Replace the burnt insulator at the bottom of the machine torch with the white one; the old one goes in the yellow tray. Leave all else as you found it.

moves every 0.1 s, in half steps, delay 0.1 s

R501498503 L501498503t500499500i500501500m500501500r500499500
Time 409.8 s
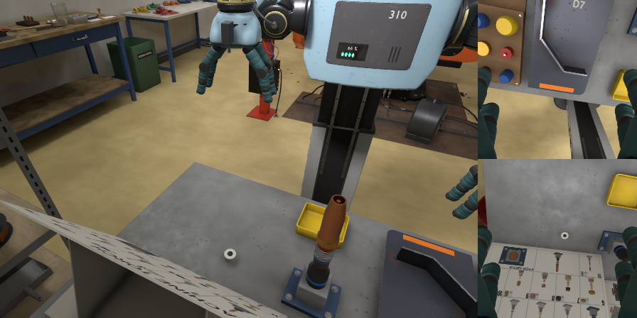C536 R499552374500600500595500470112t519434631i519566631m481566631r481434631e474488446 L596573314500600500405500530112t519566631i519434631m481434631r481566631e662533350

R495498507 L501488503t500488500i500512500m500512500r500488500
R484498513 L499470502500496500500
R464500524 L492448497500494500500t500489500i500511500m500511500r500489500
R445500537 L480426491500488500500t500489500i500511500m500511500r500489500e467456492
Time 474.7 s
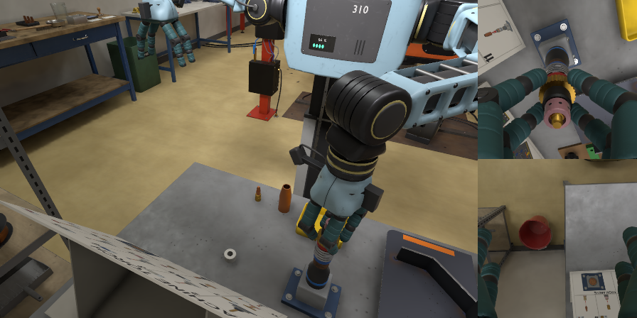C536 R454552427500600500588500452112t519434631i519566631m481566631r481434631e460510502 L536590318500600500575500566016t518516631i519484631m481484632r481516631e605533353

L504498501500476500500t500501500i500505500r500501500
L504498501500436500500t500497499i500505498m500507498r500495498
L504500501500394500500t500492497i500511495m500514495r500487495
L504500501500362500500t500490496i500512494m500516494r500485494
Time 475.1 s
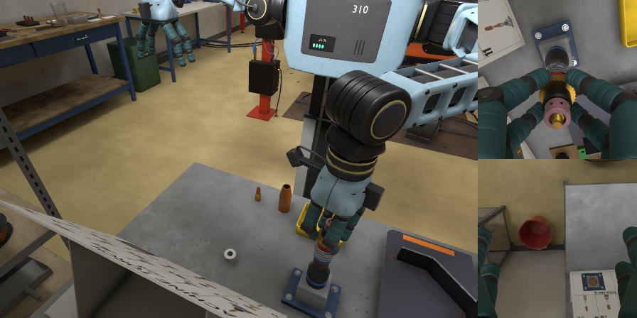C536 R454552427500600500588500452112t519434631i519566631m481566631r481434631e460510502 L536590318500600500560499580010t519514631i519488631m481485631r481515631e605533353

L504498501499348502500t500491496i500513494m500516493r500484493
L504498501499342502500t500491495i500514493m500517492r500482492
L503498502500342500500t500490495i500516492m500518491r500481491e496494499
L503496502500340500500m500517492r500482492
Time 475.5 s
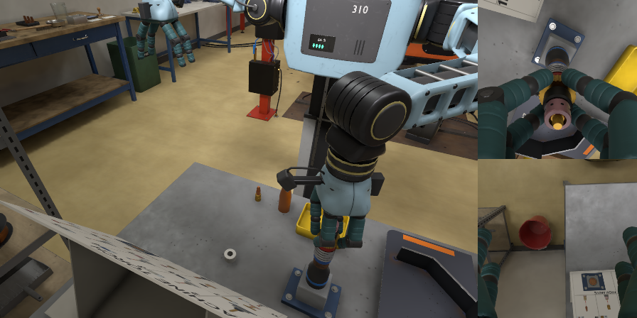C536 R454552427500600500588500452112t519434631i519566631m481566631r481434631e460510502 L536591318500600500492500600006t519511630i519489630m481488630r481513630e605533353

L503496502500340500500t499491496
L503496502500340500500
L503496502500340500500
L503496502500342500500
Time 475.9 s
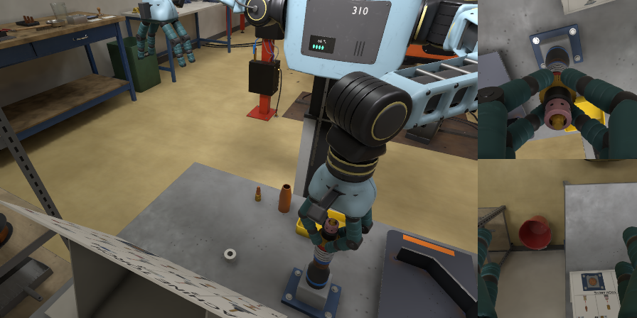C536 R454552427501600500588500452112t519434631i519566631m481566631r481434631e460510502 L536591318500600500418500557005t520510629i519489630m481488630r481512630e605532353

L503496502500342500500
L503496502500342500500
L503496502500340500500
L503496502500340500500
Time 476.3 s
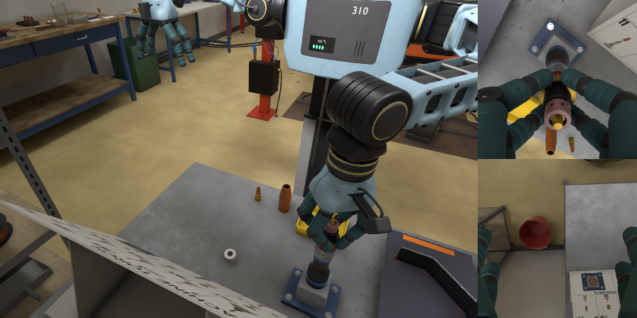C536 R454552427500600500588500452112t519434631i519566631m481566631r481434631e460510502 L536591318500600500404500473005t519510629i519489630m481488630r481512630e605532353

L502496501500340500500
L502496501500340500500
L502496501500340500500
L502496501500340500500
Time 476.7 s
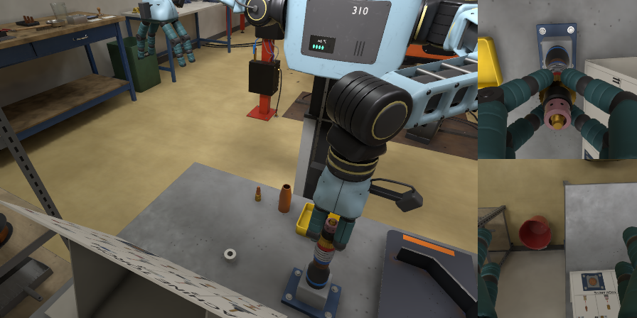C536 R454552427500600500588500452112t519434631i519566631m481566631r481434631e460510502 L536591318500600500470500405005t519510629i519489630m481488630r481512630e605532353

L502496501500340500500
Re499498497 L503496502500340500500e493492503
L503496502500342500500
L503496502500342500500
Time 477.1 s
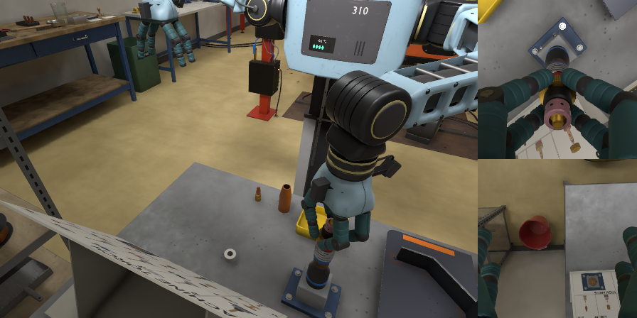C536 R454552427500600500588500452112t519434631i519566631m481566631r481434631e460510502 L536591318500600500555500417005t519510629i519489630m481488630r481512630e605531353

L504496501500346500500
L504496501500368500500
L504496501502398501500
L503496502502438501500
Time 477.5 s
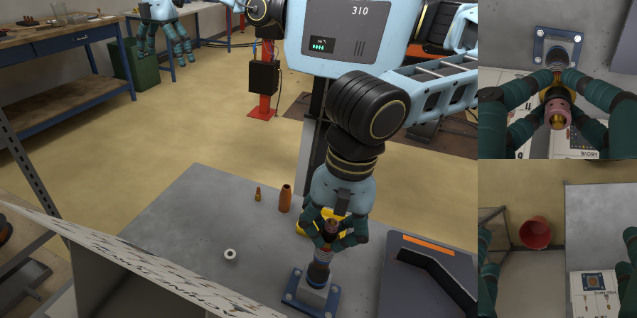C536 R454552427500600500588500452112t519434631i519566631m481566631r481434631e460510502 L536590318500600500597500475005t519510629i519489630m481488630r481512630e605531353

L503496502500468500500
L503496502500488500500
hold
Lt498492497i501516492m501516493r501483492
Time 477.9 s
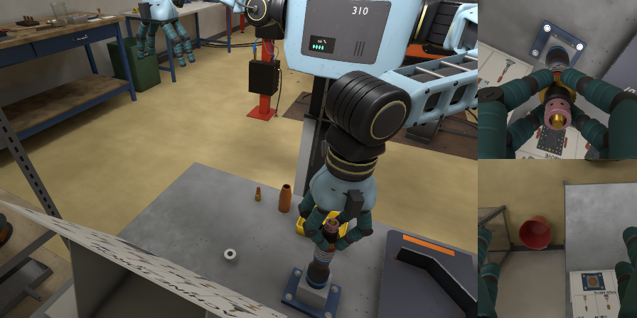C536 R454552427500600500588500452112t519434631i519566631m481566631r481434631e460510502 L536590318500600500600500502005t519510629i519489630m481488630r481512630e605531353

Li501516492m501516493r501483492
Lt499496499i501508497m501508497r501491497
L504496501500504500500t501500500i500499500m500500499r500499500
L504496501500512500500t500502500i500498500m500498500r500502500
L503498502500522500500t500504500i500496500m500496500r500504500
L503498502500550500500t499506500i500495500m500495500r500505500
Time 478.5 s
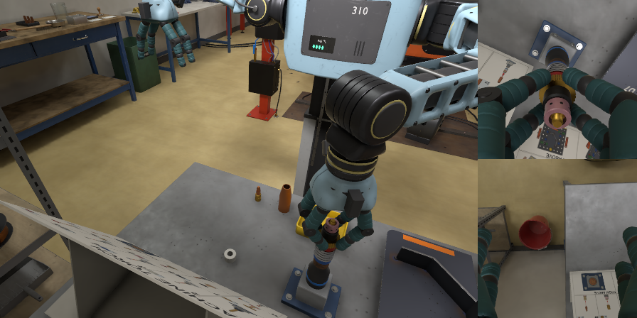C536 R454552427500600500588500452112t519434631i519566631m481566631r481434631e460510502 L536590318500600500600500499010t520512630i519486631m481486631r481514631e605531353

L503498502500588500500t499507500i500494500m500494500r500506500
L503498502500620500500t499507500i500495500m500494500r500505500
L504498501499640502500t500503500i500497500m500497500r500502500
L503500499499648502500t500501501m500499500
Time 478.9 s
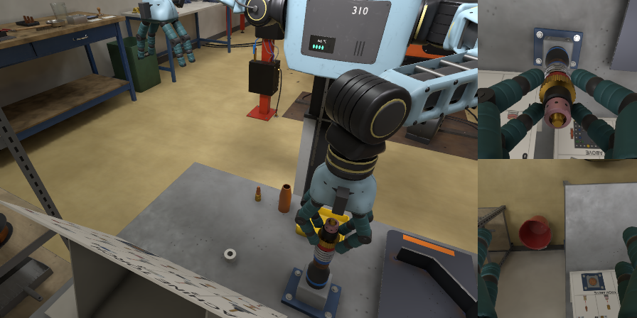C536 R454552427500600500588500452112t519434631i519566631m481566631r481434631e460510502 L536590318500600500583500444024t519521630i519480631m481479631r481520631e605531353

L503500499500650500500t500499501
L503500502500650500500
L503498502500650500500
L503498502500650500500
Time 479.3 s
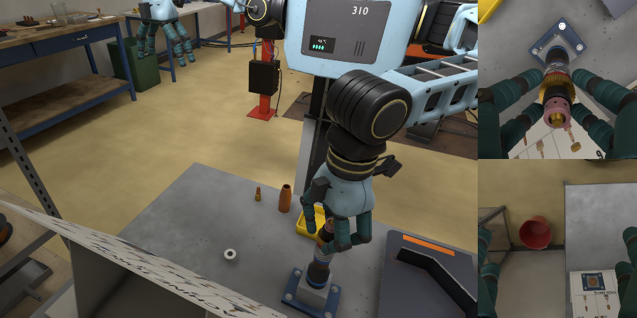C536 R454552427500600500588500452112t519434631i519566631m481566631r481434631e460510502 L536590318500600500515500401024t519520631i519480631m481479631r481520631e605532353

L503498502500652500500
L503500502500652500500
L503500502500652500500
L504500501500650500500
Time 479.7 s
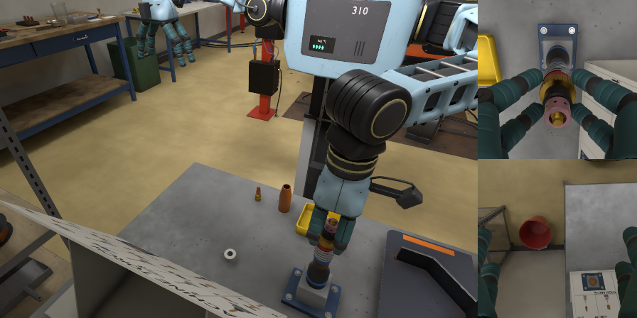C536 R454552427500600500588500452112t519434631i519566631m481566631r481434631e460510502 L536590318500600500436500423024t519520631i519480631m481479631r481520631e605532353

L504498501499650502500
L503498502499650502500
L503498502499652502500
L502500501500652500500
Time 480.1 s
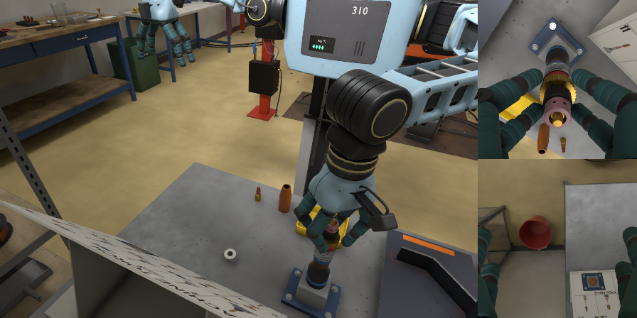C536 R454552427500600500588500452112t519434631i519566631m481566631r481434631e460510502 L536590318500600500401500485024t519520631i519480631m481479631r481520631e605532353

L503500499500652500500
L503500499500650500500
L504498501500650500500
L503498502500650500500
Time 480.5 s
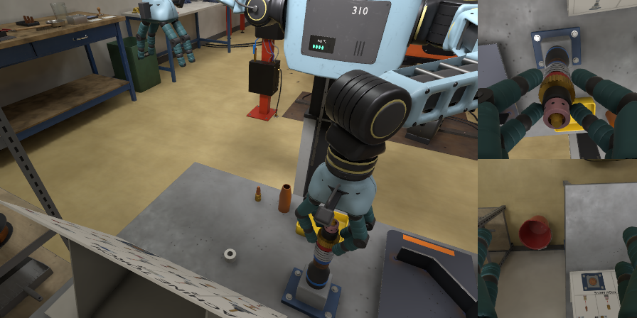C536 R454552427500600500588500452112t519434631i519566631m481566631r481434631e460510502 L536590318500600500423500564024t519520631i519480631m481479631r481520631e605532353

L503498502500652500500
L503498502500638500500
L504498501500614500500
L504500501502578501500
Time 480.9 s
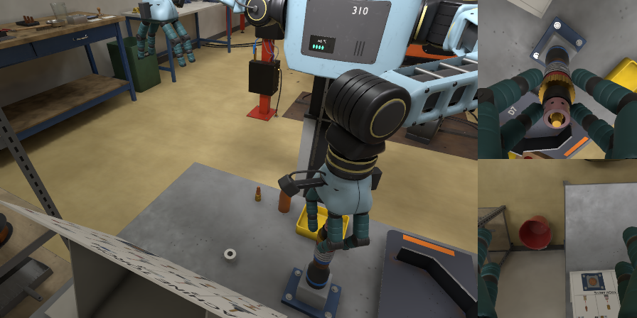C536 R454552427500600500588500452112t519434631i519566631m481566631r481434631e460510502 L536590318500600500500500600024t519520631i519480631m481479631r481520631e605533353

L504500501502544501500
hold
L502498501
hold
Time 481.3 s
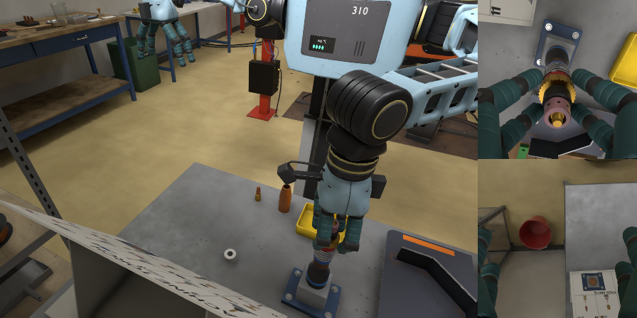C536 R454552427500600500588500452112t519434631i519566631m481566631r481434631e460510502 L536590318500600500520500598024t519520631i519480631m481479631r481520631e605533353

hold
Lt500495500i500504500m500504500r500496500
hold
L503500502500498500500t500495500i500504500r500496500
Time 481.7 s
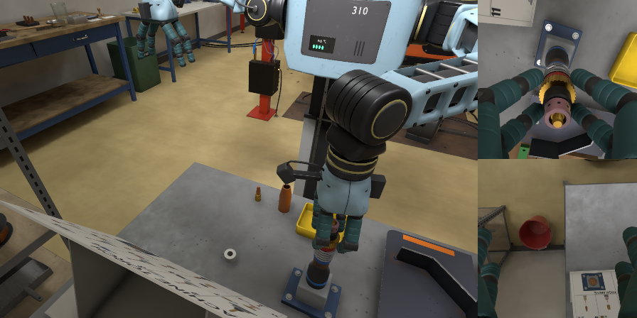C536 R454552427500600500588500452112t519434631i519566631m481566631r481434631e460510502 L536590318500600500520500598018t519516631i519482631m481482631r481518631e605533353

L504500501500494500500t500495500i500504500m500504500r500496500
L504500501500488500500t500495500i500504501m500504501r500496501
L504500501500476500500t500500499i500504500r500496500
L504500501500440500500t500501499i500505500m500499500r500501500
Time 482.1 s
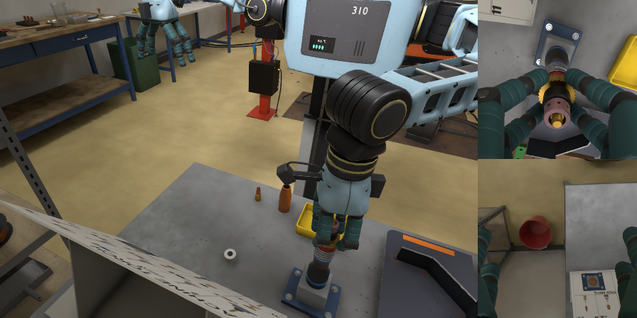C536 R454552427500600500588500452112t519434631i519566631m481566631r481434631e460510502 L536590318500600501514499599012t519514632i519485631m481484632r481515632e605533353

L504500501500402500500t500494497i500506497m500507497r500493497
L503498502500372500500t500489497i500511495m500513495r500488495
L503498502498358499500t500487496i500514493m500516493r500484493
L503498502498352499500t500489496i500515493m500516493r500483493e496494499
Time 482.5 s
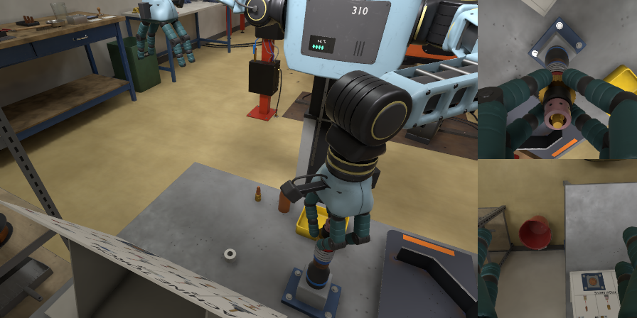C536 R454552427500600500588500452112t519434631i519566631m481566631r481434631e460510502 L536590318500600501455500589006t519510630i519488630m481487630r481512630e605533353

L503498502498352499500t499488495i500517492m500517492r500483492
L503496502499350502500t499489495i500516492r500483492
L504496501500352500500
L504496501500350500500
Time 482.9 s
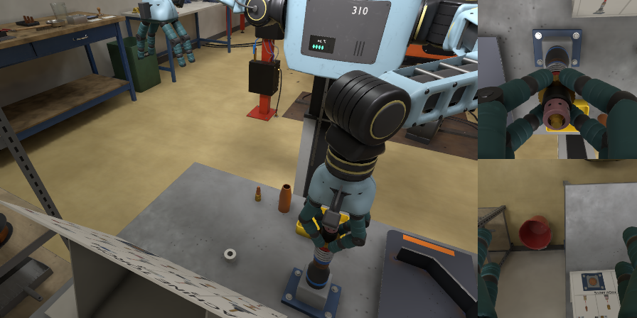C536 R454552427500600500588500452112t519434631i519566631m481566631r481434631e460510502 L536590318500600500404500528004t520509630i519489630m481487630r481512630e605532353

L503496502500352500500
L503496502500350500500
L503496502500352500500
L503496502500350500500
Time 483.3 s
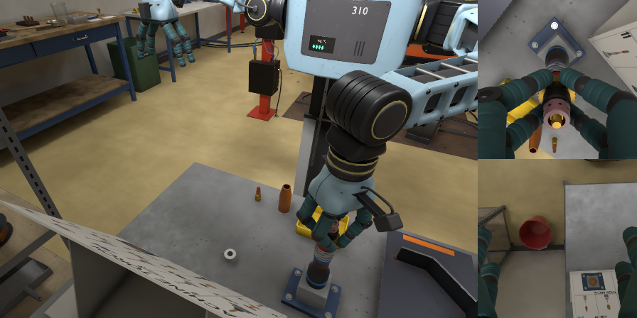C536 R454552427500600500588500452112t519434631i519566631m481566631r481434631e460510502 L536590318500600500415500448004t520509630i519489630m481487630r481512630e605532353

L503496502500352500500
L503496502500350500500
L503496502500352500500
L503496502500350500500
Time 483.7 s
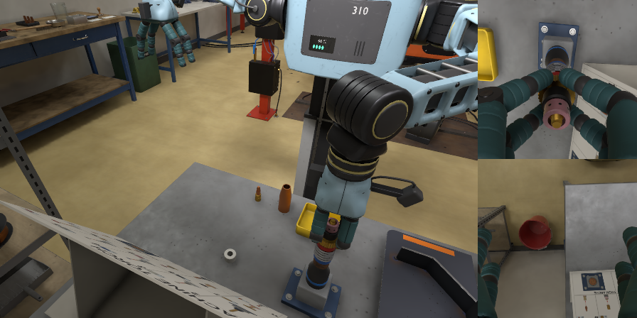C536 R454552427500600500588500452112t519434631i519566631m481566631r481434631e460510502 L536590318500600500480500402004t520509630i519489630m481487630r481512630e605532353

Re499498497 L503496502500352500500e493492503
Re504490498 L503498502501352498500
L503498502500356500500
L502498501500376500500
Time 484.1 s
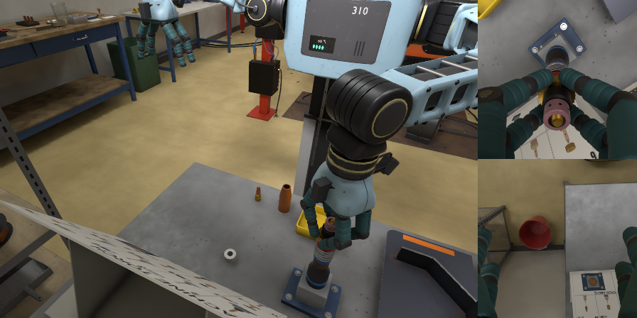C536 R454552427500600500588500452112t519434631i519566631m481566631r481434631e460510502 L536590318500600500550500413004t520509630i519489630m481487630r481512630e605531353

L503498502500402500500
L503494502500438500500
L503490502
L502490501
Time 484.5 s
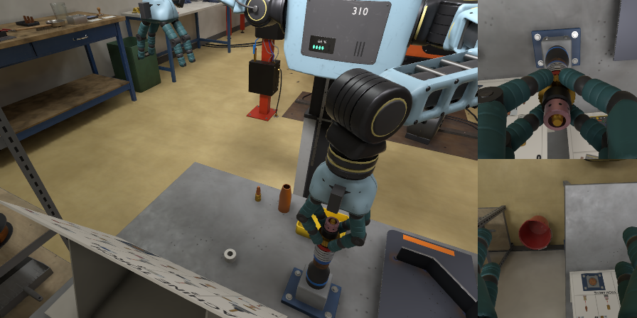C536 R454552427500600500588500452112t519434631i519566631m481566631r481434631e460510502 L536590318500600500587500450004t520509630i519489630m481487630r481512630e605531353

Lt499494497i500510495m500511495r500489495
hold
Lt499493497i500512495m500512495r500488495
Lt499493497i500511495m500511495r500489495
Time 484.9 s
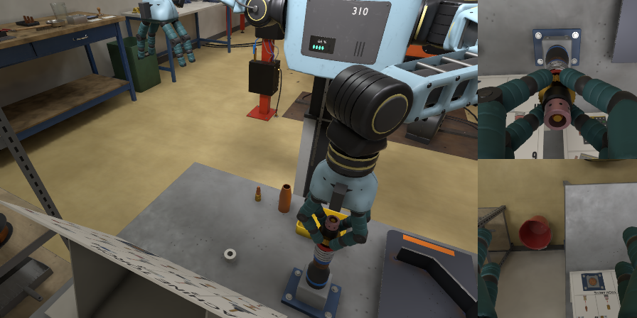C536 R454552427500600500588500452112t519434631i519566631m481566631r481434631e460510502 L536589318500600500588500452005t520509630i519488630m481487630r481512630e605530353

hold
L503484502i500512495m500512495r500488495
L503462502i500511496m500511496
L504440505
L506426509500502500500
L509432526500506500500
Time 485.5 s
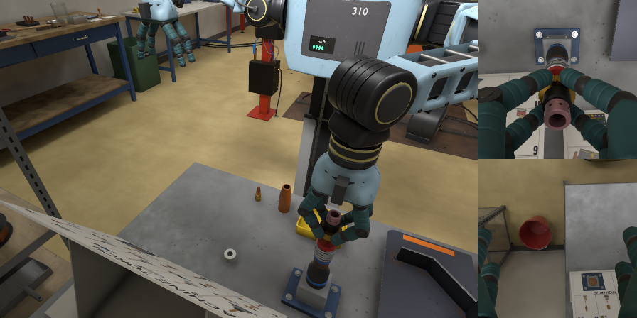C536 R454552427500600500588500452112t519434631i519566631m481566631r481434631e460510502 L536583318500600500588500452005t520509630i519488630m481487630r481512630e605527353

L514450546502510501500t499492497i500513494m500513494r500487494
L518470566502512501500t499493497i500512495m500512495
L516484575500514500500t499492497i500514494m500514494r500486494
L511492578500516500500t499490496i500516493m500516493r500484493
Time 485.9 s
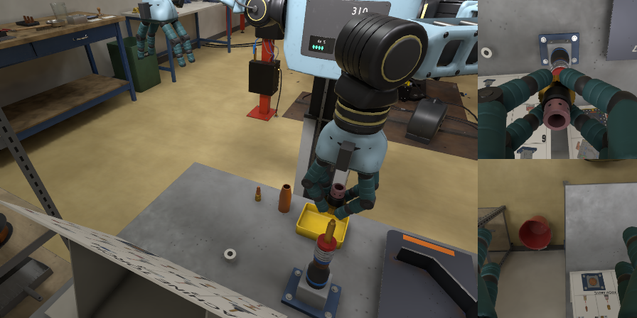C536 R454552427501600500588500452112t519434631i519566631m481566631r481434631e460510502 L537576324500600500586500448005t520509630i519488630m481487630r481512630e609524352

L502498577501518498500i500516492m500517492r500483492
L491504572503518499500
L484510562503518499500
L479516551502516501500
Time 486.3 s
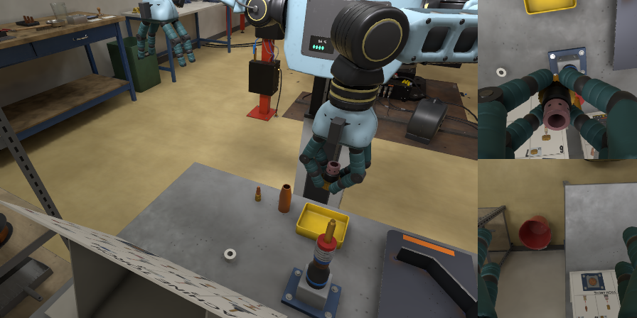C536 R454552427500600500588500452112t519434631i519566631m481566631r481434631e460510502 L538575337500600499580500440004t520509630i519489630m481488630r481512630e613524352

L476520542500516500500
L476524535500514500500
L478528528500514500500
L478530524502514501500
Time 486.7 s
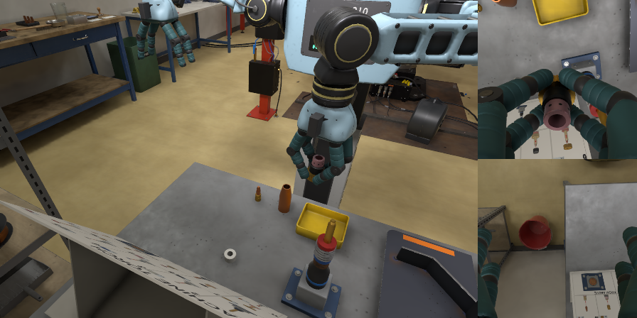C536 R454552427500600500588500452112t519434631i519566631m481566631r481434631e460510502 L534579344500600500574499433004t520509630i519489630m481488630r481512630e609525352

L481532521502514501500
L481534516500512500500
L484536516500512500500
L486538513500514500500
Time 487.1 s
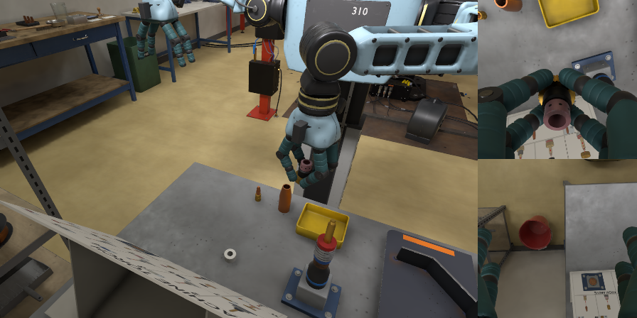C536 R454552427500600500588500452112t519434631i519566631m481566631r481434631e460509502 L530583346500600500570500428004t520509630i519489630m481488630r481512630e607527353

L488540511500514500500
L490542510499514502500
L492544509499514502500
L492546509499514502500
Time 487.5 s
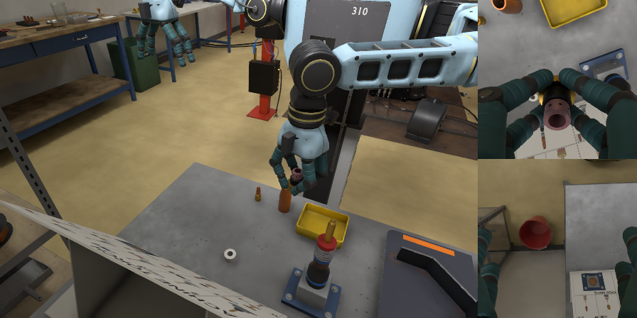C536 R454552427500600500588500452112t519434631i519566631m481566631r481434631e460509502 L528590348501600500564500423004t520509630i519489630m481488630r481512630e604530353

L493546507500514500500
L494546505500514500500
L497546505500514500500
L495546507501514503500
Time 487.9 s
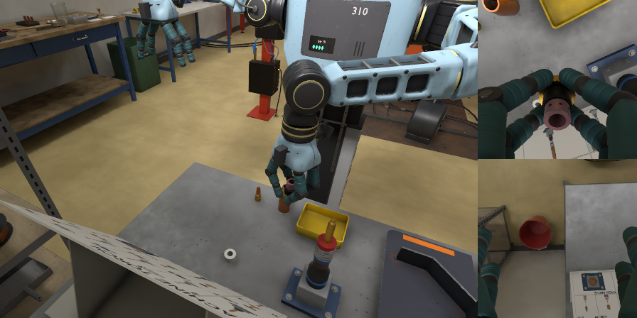C536 R454552427500600500588500452112t519434631i519566631m481566631r481434631e460509502 L526598349501600500558500419004t520509630i519489630m481488630r481512630e602534354

L495546507501514503500
L497546505499512502500
L497546505500512500500
L497548505500512500500
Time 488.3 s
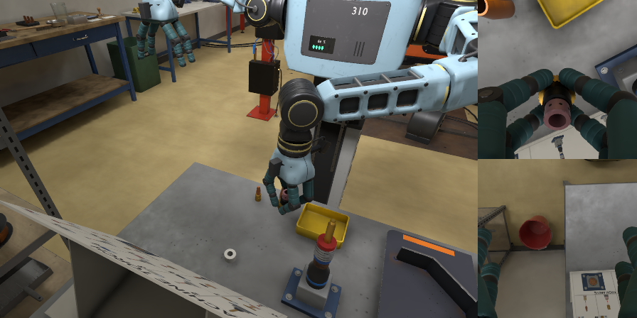C536 R454552427500600500588500452112t519434631i519566631m481566631r481434631e460509502 L525605350500600500552500414004t520509630i519489630m481488630r481512630e601538355

L497548505500512500500
L497548505499512502500
L499548504499512502500
L499548504499510502500
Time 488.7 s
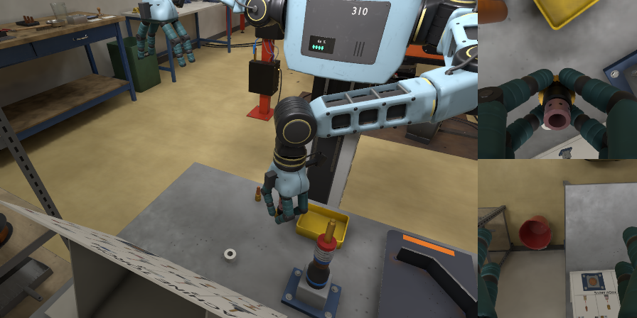C536 R454552427500600500588500452112t519434631i519566631m481566631r481434631e460509502 L524613350501600500546500411004t520509630i519489630m481488630r481512630e598542356

L501550503500510500500
L501550503500510500500
L501552503500508500500
L501552503499506502500
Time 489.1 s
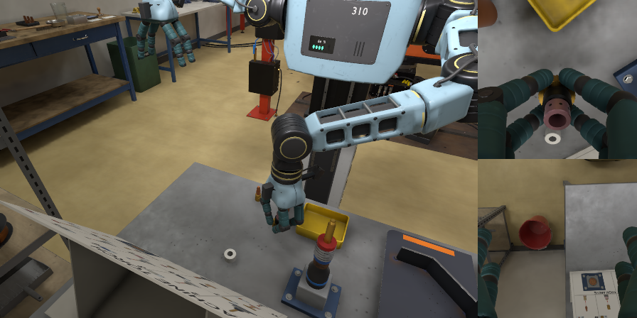C536 R454552427500600500588500452112t519434631i519566631m481566631r481434631e460509502 L523623351501600500540500408004t520509630i519489630m481488630r481512630e596547358

L502552501
L503548499
L503544502
L503534502
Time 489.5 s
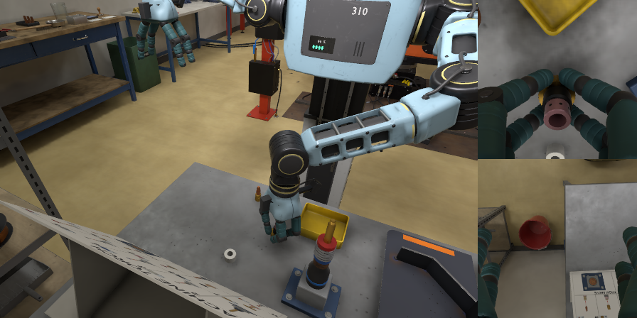C536 R454552427500600500588500452112t519434631i519566631m481566631r481434631e460509502 L523631351500600500538500408004t520509630i519489630m481488630r481512630e595551359

hold
hold
hold
hold
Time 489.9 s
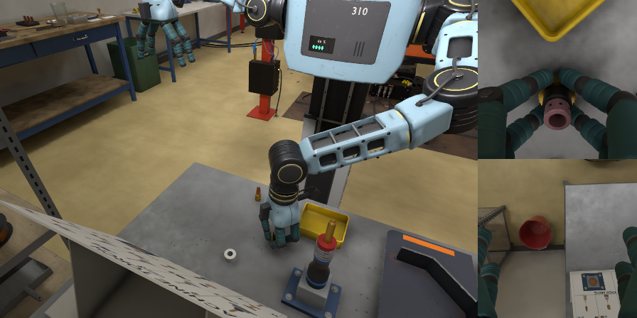C536 R454552427500600500588500452112t519434631i519566631m481566631r481434631e460509502 L523635351500600500538500407004t520509630i519489630m481488630r481512630e594552360

hold
hold
L503500499
L501500498
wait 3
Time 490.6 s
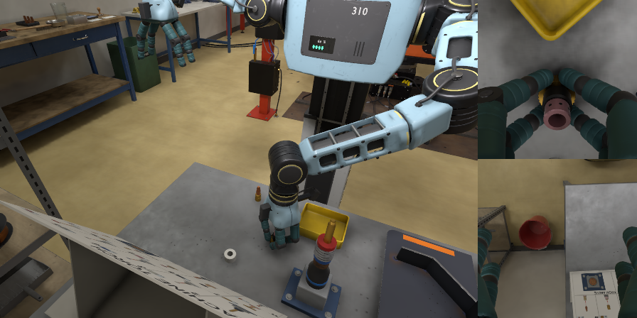C536 R454552427500600500588500452112t519434631i519566631m481566631r481434631e460509502 L523635351500600500538500408004t520509630i519489630m481488630r481512630e594552360

Lm500516493
Lt499495497i500510495m500511495r500489495
Lt499505500i500499499m500500499r500500499
Lt499511501i500492501m500493501r500508501
Lt499511501i500491501m500492501r500509501
Lt499510501i500491501m500492501r500509501
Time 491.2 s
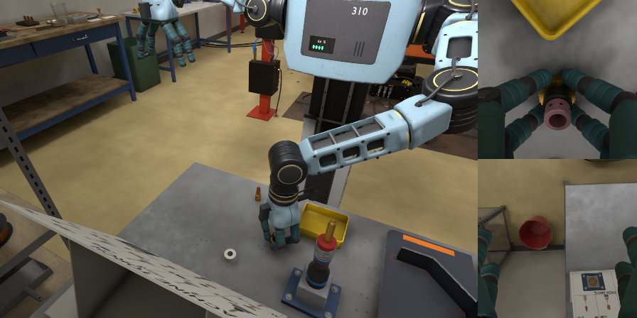C536 R454552427500600500588500452112t519434631i519566631m481566631r481434631e460509502 L523635351500600500538500408011t519513630i519486630m481486630r481514630e594552360

Lt500504501i500494501r500505501
Lt500501500i500498500m500498500r500501500
L503496502t500499500i500502500m500502500r500497500
L504478501t500493498i500512497m500512497r500488497
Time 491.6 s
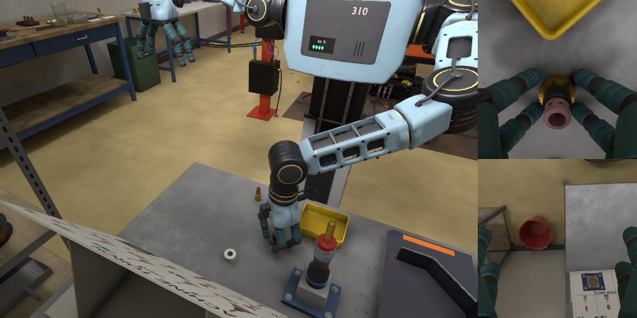C536 R454552427500600500588500452112t519434631i519566631m481566631r481434631e460509502 L523635351500600500538500408027t519522631i519478631m481478631r481521631e594552360

L504454501t500488496i500519493m500520493r500481493
L503426499500502500500t500501500i500498500m500498500r500502500
L503406499500506500500t500505502i500492502m500492502e510448482
L504386498500516500500i500489504
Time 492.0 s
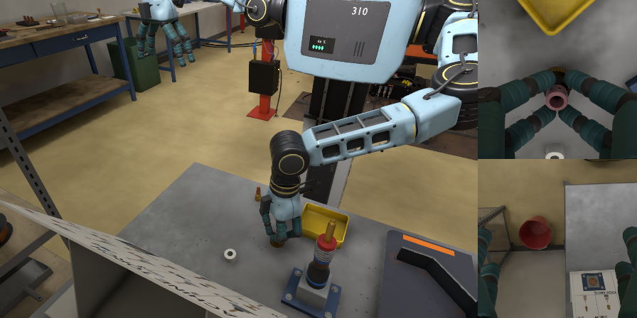C536 R454552427500600500588500452112t519434631i519566631m481566631r481434631e460509502 L523628351500600500538500407012t519516629i519488628m481489628r481511628e596549359

L505370496500528500500
L507356490501540498500r500503501
L510348485501550498500
L512344479501556498500
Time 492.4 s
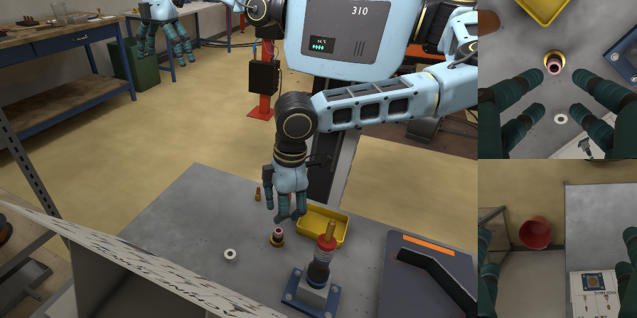C536 R454552427501600500588500452112t519434631i519566631m481566631r481434631e460509502 L523607349499600499523500403024t519521631i519480631m481480631r481520631e599539355

L515346471501560498500
L523356453501562498500
L533372431501560498500
L544406402500558500500
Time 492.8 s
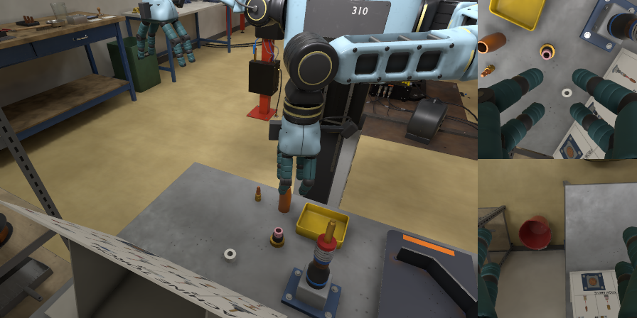C536 R454552427500600500588500452112t519434631i519566631m481566631r481434631e460509502 L526581342500600500486500401024t519521631i519480631m481480631r481520631e602526354

L552444383500556500500
L556482378500548500500
L551510387500540500500
L538538421498526499500
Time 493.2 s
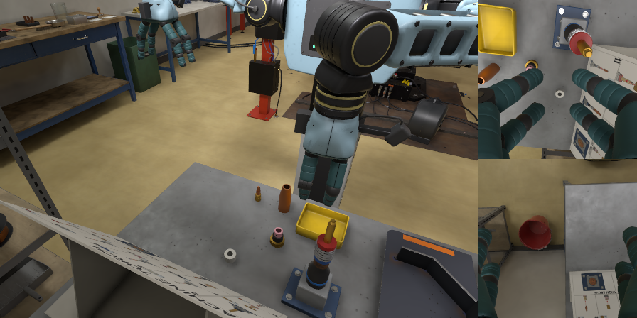C536 R454552427500600500588500452112t519434631i519566631m481566631r481434631e460509502 L534575324500600501459501409024t519521631i519480631m481480631r481520631e604525354

L522556457
L510570485
L505574496497502501500
L504576501
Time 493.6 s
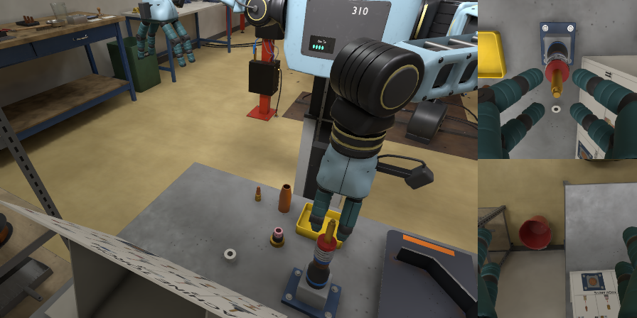C536 R454552427500600500588500452112t519434631i519566631m481566631r481434631e460510502 L536583318500600500454501411024t519521631i519480631m481480631r481520631e604528353

L504572501
L504566501
L503554499
L503536502
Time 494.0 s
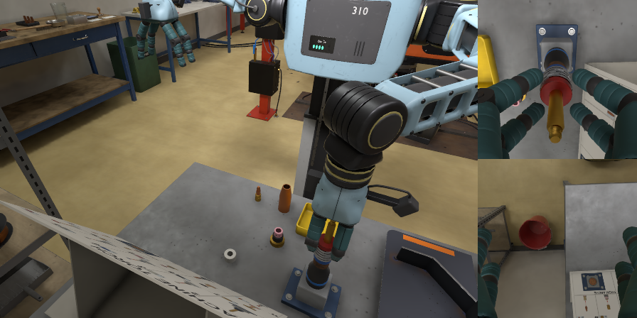C536 R454552427500600500588500452112t519434631i519566631m481566631r481434631e460510502 L536595318500600500454500411024t519521631i519480631m481480631r481520631e604533353

hold
L503506502
hold
hold
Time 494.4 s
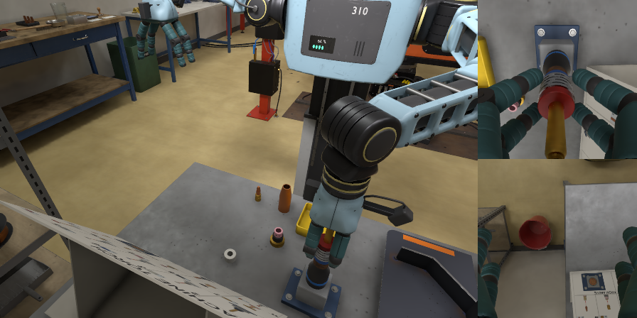C536 R454552427500600500588500452112t519434631i519566631m481566631r481434631e460510502 L536598318500600500454500411024t519521631i519480631m481480631r481520631e604535353

Lt500494500i500505500m500504500r500495500
hold
Lt500494500i500505500m500504500r500495500
Lt500495500i500505500m500504500r500495500
Li500505500m500504500r500495500
